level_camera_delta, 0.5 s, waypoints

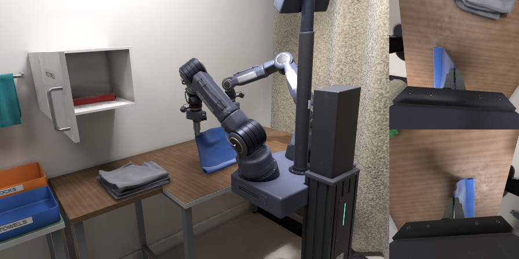R 180 457 1655, 0 100 -1, 61 -1 -79, 3. L -12 461 1499, 1 100 0, -65 1 76, 3. Base. Camera 665, -2 28 96, 100 6 0

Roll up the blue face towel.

R483452523501501501501 L474444529501505500497 B500500500
